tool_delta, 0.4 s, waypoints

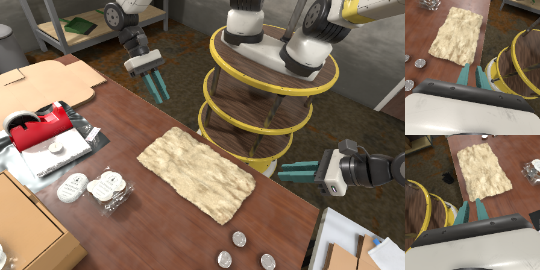R -75 476 566, 50 75 -45, -66 -1 -75, 20. L 289 476 309, -55 74 38, 56 0 83, 20. Camera 586, 10 75 66, 99 -13 0

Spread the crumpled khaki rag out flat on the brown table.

R501501491500500500501 L501499492500500500500
